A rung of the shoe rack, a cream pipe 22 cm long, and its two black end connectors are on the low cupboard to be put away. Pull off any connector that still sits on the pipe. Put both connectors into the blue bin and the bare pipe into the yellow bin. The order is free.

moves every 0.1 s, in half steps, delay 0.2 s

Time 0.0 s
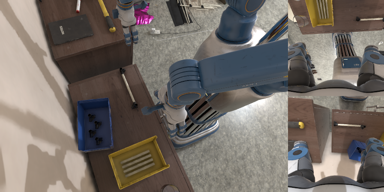C568 R489655390500600500539500408115t500428616i515570617m485570617e550562417 L525639294500600500461500592115t500572616i515429617m485429617e598558301

hold
R502502501 L502502501
R502510501e500512500 L502512501e500512500
R500524500e500526500 L500524500e500526500
R500534500e500536500 L500534500e500536500
R500542500e500540500 L500542500e500540500
R502550501e497544498 L502550501e498542499
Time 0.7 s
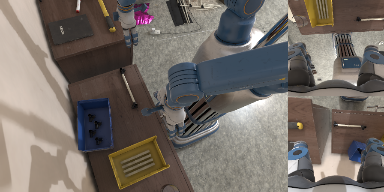C568 R489658390500600500539500408115t500428616i515570617m485570617e550565417 L525642294500600500461500592115t500572616i515429617m485429617e597560301

R502546501e498542499 L503546499e498542499
R500542500e500542500 L500542500e500540500
R500540500e500542500 L500540500e500540500
R500540500e500540500 L502540501e500540500
R500536500e502538501 L502536501e502538501
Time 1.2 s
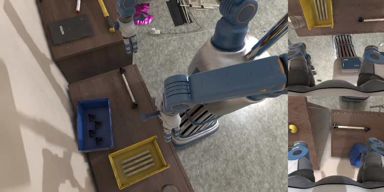C568 R489672390500600500539500408115t500428616i515570617m485570617e550577417 L525656294500600500461500592115t500572616i515429617m485429617e597572300

R500538500e500538500 L500536500e500538500
R502536501e500538500 L500536500e500538500
R502536501e502538501 L500538500e500538500
R500538500e500538500 L500538500e500538500
R500538500e500538500 L503536499e500538500
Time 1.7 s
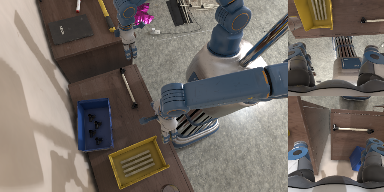C568 R489683390500600500539500408115t500428616i515570617m485570617e549588417 L525667294500600500461500592115t500572616i515429617m485429617e597583300

R500538500e500538500 L503538499e500538500
R502536501e502538501 L502538501e500538500
R502536501e502538501 L500536500e500540500
R502536501e502540501 L500536500e500540500
R501532498e503538499 L500532500e503538499
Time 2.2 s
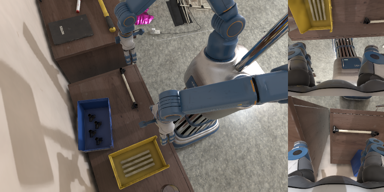C568 R489693390500600500539500408115t500428616i515570617m485570617e549598417 L525676294500600500461500592115t500572616i515429617m485429617e597594301

R500522500e504530500 L502522501e504532500
R500510500e503516502 L502510501e502516501
hold
hold
hold
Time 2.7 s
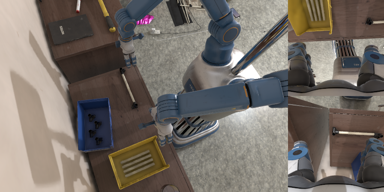C568 R489700390500600500539500408115t500428616i515570617m485570617e550607417 L525683294500600500461500592115t500572616i515429617m485429617e598603301

hold
R502500501
hold
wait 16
R491466496497516498500i500499500m500499500 L487514527500516500500t500499500i500501500m500501500
R479432491492536497500t500506500i500493500m500493500 L474532559500534500500t500494500i500507500m500507500
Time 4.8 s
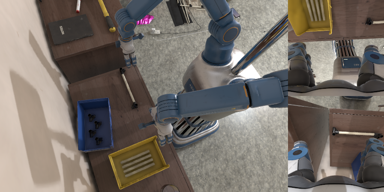C568 R489700390500600500539500408115t500428616i515570617m485570617e550607418 L525684294500600500461500592115t500572616i515429617m485429617e598602301

R472408489491548496500t500512500i500488500m500488500 L461544582500546500500t500488500i500512500m500512500
R468392487491556496500t500511500i500489500m500489500 L457550593500554500500t500488500i500511500m500511500
R465384484489558495500t500510499i500490499m500490499 L455554599500556500500t500489499i500510499m500510499
R465384484489558495500t500510499i500490499m500490499 L454554601499558502500t500489499i500511499m500511499
R465390487489558495500t500511500i500489500m500489500 L452554600501558503500t500489500i500511500m500511500
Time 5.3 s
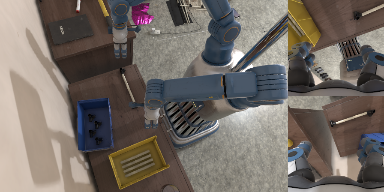C568 R482677388501600492499492400097t500439617i515559618m485559618e552605417 L516694313501600500499500600096t500560616i515441618m485441618e588608306

R470400488489554495500t500511498i500488497m500488497 L453554598502558501500t500488497i500512497m500512497
R474416488491544496500t500512496i500488495m500488495 L455554599500556500500t500488495i500512495m500512495
R479436491495532497500t500512494i500490495m500490495 L455552599500556500500t500488493i500512493m500512493
R489466495497518498500t500505497 L454554601502558501500t500496500i500504500m500504500
Rt500504496i500496497m500496497 L453554598501558503500t500499499i500502499m500502499
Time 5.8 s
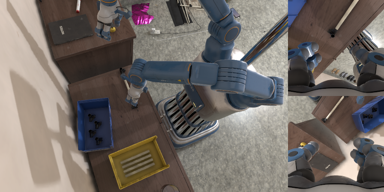C568 R474650384499598482452484414064t500455614i515542614m485542614e549607412 L503710341501600500553500585063t500543613i515458614m485458614e571622318

R502500501t500501500i500498500m500498500 L456550595501554503500t500499500i500501500m500501500
Rt500505499i500496499m500496499 L460546588500550500500t500493497i500506498m500506498
Rt500501500i500499500m500499500 L467540574500542500500t500499499i500501499m500501499
Rt500504499i500497499m500497499 L474532555501532503500t500499499i500501499m500501499
R501498498t500505498i500496499m500496499 L486516529501516503500t500495498i500504498m500504498
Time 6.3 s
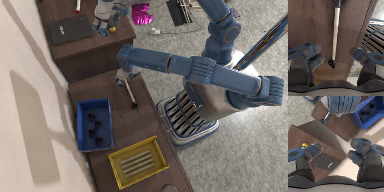C568 R473647384499598481448483416053t500461611i515537612m485537612e548609411 L491723365501600500586499551053t500538611i515463612m485463612e559646336

Rt500499500i500501500m500501500 Lt500501500i500499500m500499500
Rt500498500i500502500m500502500 L500498500500500500500t500497498i500503499m500503499
Rt500497500 Lt500503500i500498500m500498500
L500500500t500499499i500501499m500501499
L502502497t500499499i500501499m500501499
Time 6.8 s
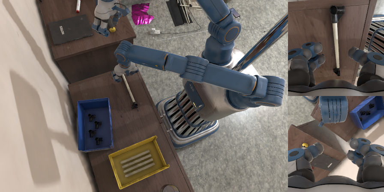C568 R473647384499598481448483416050t500463610i515536611m485536611e548609411 L488727373500600500593500537047t500535609i515465611m485465611e558657344

L509514482t500493499i500507499m500507499
L514530466t500490499i500511499m500511499
L522546455500498500500t500494499i500506499m500506499e497482448
L524552451t500495500i500506500m500506500
L517550466500498500500t500499499i500502499m500502499
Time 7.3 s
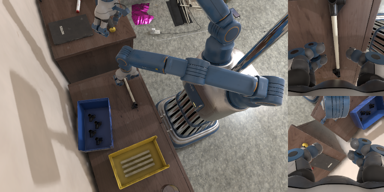C568 R473647384499598481448483416052t500462610i515537611m485537611e547609411 L490732368500600500593500538035t500529608i515472610m485472610e558654340

L509544482t500496498i500504498m500504498
L504536493t500499500i500501500m500501500
L501526498t500497499i500503499m500503499
L500514500t500495497i500505498m500505498
Lt500501501i500500501m500500501
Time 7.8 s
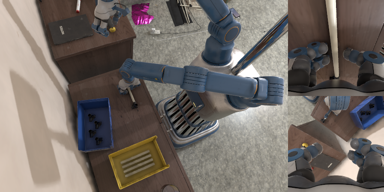C568 R473647384499598481448483416052t500462610i515537611m485537611e548609411 L493745361500600500592500539027t500526607i515476609m485476609e557656333

Lt500499501i500501500m500501500
hold
Lt500499501i500501500m500501500
Lt500495498i500504498m500504498
L500504500t500492495i500508496m500508496
Lt500492495
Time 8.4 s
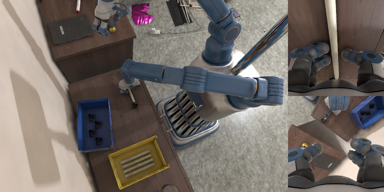C568 R473647384499598481448483416052t500462610i515537611m485537611e547609411 L493745361500600500592500539022t500522606i515478608m485478608e557657333

Lt500494497i500506497m500506497
Lt500496500i500504499m500504499
Li500504499m500504499
Lt500497500
Lt500496499i500505499m500505499
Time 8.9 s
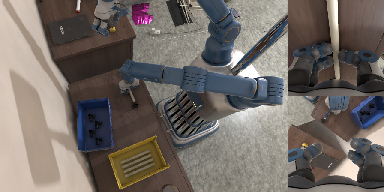C568 R473647384499598481448483416052t500462610i515537611m485537611e548609411 L493746361500600500592500539007t500514602i515485606m485485606e557657333

L500498500m500505498
L500486500t500496498i500505498
L502472501t500495497i500506497m500506497
L508450498499506502500t500494497
L522436492499514502500
L551444483493534503500i500506496m500506496
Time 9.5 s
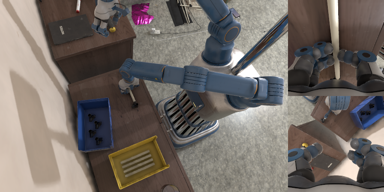C568 R473647384499598481448483416052t500462610i515537611m485537611e547609411 L493743361500600500592500539005t500514604i515486607m485486607e557654333

L578460472491554503500t500494496i500507496m500507496
L579468470488564504500
L566472471486566503500
L551472476484566499500t500493495e528454475
L538470477482566498500i500507495m500507495
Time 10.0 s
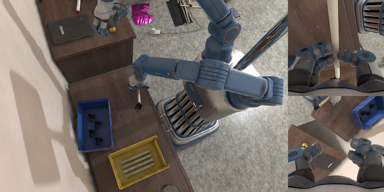C568 R473647384499598481448483416052t500462610i515537611m485537611e547609411 L506730356496600495600504508004t500513604i515486608m485486608e565631325

L528468478482566498500
L519464481482566498500
L514464483482564498500
R502498497502500501500 L506464483481562497500
R519490474505502510500 L501462484479564496500
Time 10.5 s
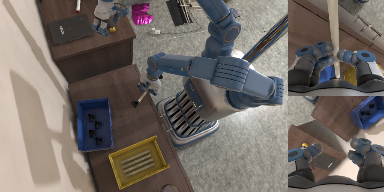C568 R473647384499598481448483416052t500462610i515537611m485537611e547609411 L518722350489598484584501445004t500513604i515487608m485487608e572620320

R534490451509504513500 L497462486479564496500
R541524433509516489500 L495458485478562498500
R533568423505530463500 L488458485478562498500
R520592428504534450500 L480460487476564497500
R519590441502532449500 L478460486475564498500
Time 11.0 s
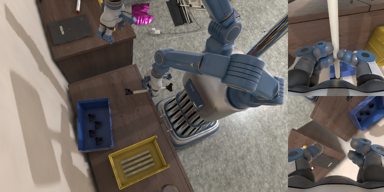C568 R479648374497599487443487419052t500462610i515537611m485537611e552605407 L519710345477594474530482406004t500513604i515487608m485487608e578614317

R522576462501522465500 L480456487475562498500
R520560477500510481500 L479454489473560497500
R512534489499504490500 L476456489474558500500e514490483
L476460489477556499500e515492481
L479466491479546499500
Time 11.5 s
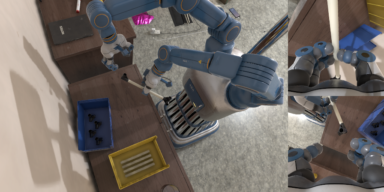C568 R485671360530594486426514435052t500462610i515537611m485537611e540619397 L513698341462588471472459413004t500513604i515487608m485487608e583609314

R502500501 L485472493484534499500
L494484498493518500500
L497496501497506501500
hold
R502498501
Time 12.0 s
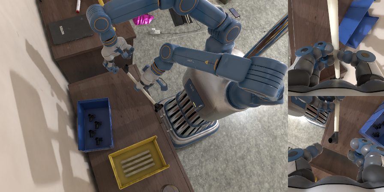C568 R485672359531594486425515435052t500462610i515537611m485537611e539619397 L508690339452584473443447437004t500513604i515487608m485487608e586607311

L502498501
hold
L502498501
L502498501
R502498501
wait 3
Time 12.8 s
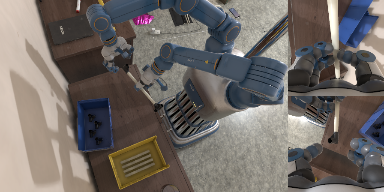C568 R485672359531594486425515435052t500462610i515537611m485537611e540619397 L508690339452584473442447438004t500513604i515487608m485487608e586607311

R509520497502502501500
R518542495
R520550494
R519552493
R514544493502500501500
R510532495
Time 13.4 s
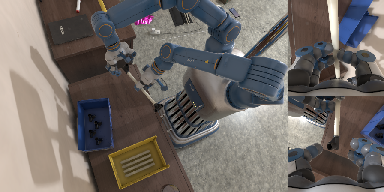C568 R488680359531594486425515436052t500462610i515537611m485537611e541617398 L508690339452584473442447438004t500513604i515487608m485487608e586607311

R507516497
hold
R502500501
hold
Rt500503498i500498498m500498498
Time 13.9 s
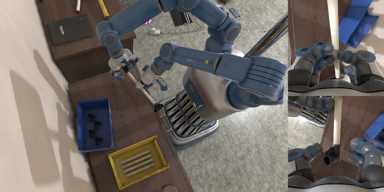C568 R490687357530594487425515436052t500462610i515537611m485537611e541617397 L508690339452584473442447438004t500513604i515487608m485487608e586607311

Rt500505498i500495498m500495498
hold
Rt500504500i500495500m500495500
Rt500505500i500495500m500495500
Rt500505500i500495500m500495500
Rt500505500i500495500m500495500
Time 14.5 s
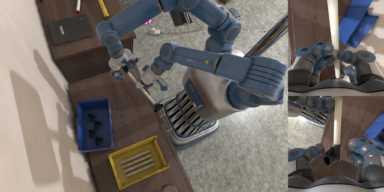C568 R490687357530594487425515436043t500466608i515532609m485532609e541617397 L508690339452584473442447438004t500513604i515487608m485487608e586607311

Rt500505500i500495500m500495500
Rt500505500i500495500m500495500
Rt500505500i500495500m500495500
Rt500505500i500495500m500495500
Rt500505500i500495500m500495500
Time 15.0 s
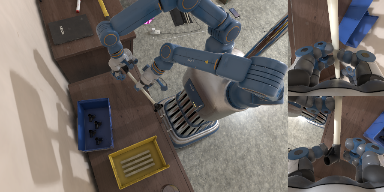C568 R490687357530594487425515436030t500473608i515526610m485526610e541617397 L508690339452584473442447438004t500513604i515487608m485487608e586607311

Rt500505500i500494500m500494500
Rt500505500i500494500m500494500
Rt500505500i500494500m500494500
Rt500501500i500498500
Rt500503498i500497498m500497498
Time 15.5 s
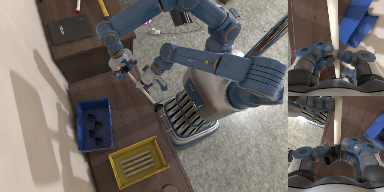C568 R490687357530594487425515436016t500480608i515519610m485519610e541617397 L508690339452584473442447438004t500513604i515487608m485487608e586607311

Rt500506495i500495496m500495496
Rt500508493i500493494m501494494
Ri500494495m501494495
Rt500507495i500493496m501494496
Rt500507496
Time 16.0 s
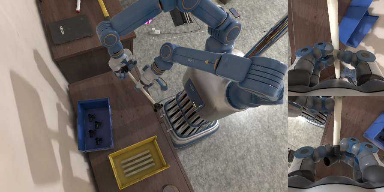C568 R490687357530594487425515436011t500482607i515516609m484516609e541617397 L508690339452584473442447438004t500513604i515487608m485487608e586607311

Ri499494497
Lt500495496i500506496m500505497
Lt500498499i500502499m500502499
Lt500501500i500499500m500499500
Lt500502500i500499500
Lt500502500i500498500m500498500
Lt500503500i500497500m500497500
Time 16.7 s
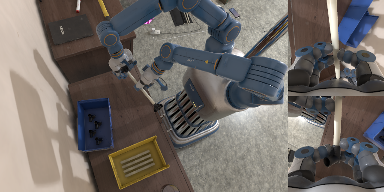C568 R490687357530594487425515436010t500483606i515516609m484516609e541617397 L508690339452584473442447438005t500514605i515486609m484486608e586607311

Lt500506501i500494500m500493500
Lt500507502i500494500m500493500
Rt500505497m502495497 Lt500506503i500495501m500495501
Rt500504498i499496498m502496498 Lt500504502
L500500500t500503502
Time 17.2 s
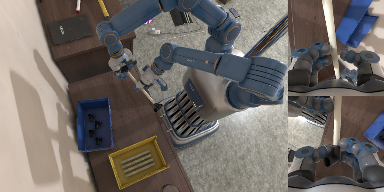C568 R490687357530594487425515436010t500483606i516516609m484516609e541617397 L508690339452584473442447438017t500520606i515480608m484480608e586607311

L495508497t500502501
L490518494
L484526492502500501500m501499500
Rt500505496i499495497m502495497 L480532490i501499500
Rt500506496m502494497 L479532489
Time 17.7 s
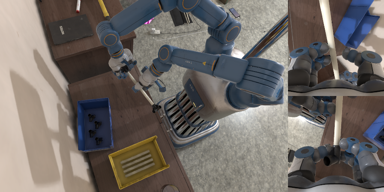C568 R490687357530594487425515436010t500483607i515516609m484516609e541617397 L506693338452584473442447438023t500523608i515478609m484478609e585608311

Rt500504498i499497498m502495498 L482528491
Rm501496498 L487522491
Ri498496498 L490518494
Rt500504498 L495508497
hold
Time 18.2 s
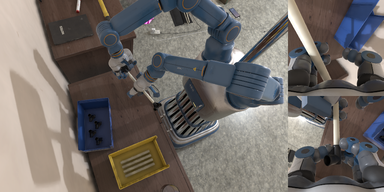C568 R490687357530594487425515436009t500484607i516515609m485515609e541617397 L501701335452584474442447438024t500524608i515477609m485478609e580613311

Rt500505497i499494496m501495497 L502500501500502500500i500501500
hold
Rt500506496i499493495m501494496 L500498500
L500498500m500500501
Lt500495502i499501501m500501503
Lt500485504i498499509m499499510
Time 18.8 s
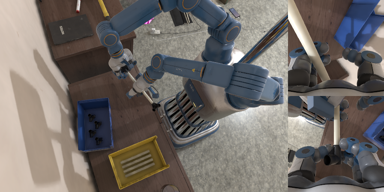C568 R490687357530594487425515436008t500484607i515515609m485514609e541617397 L500702335452584474442447438023t500524608i515477609m485478609e579614311

Lt500474502i498498513m499500513
Lt500470495i497499512m499497511
Lt500477493m500501505
Lm500498502
Lt500496498i499502500m500504500
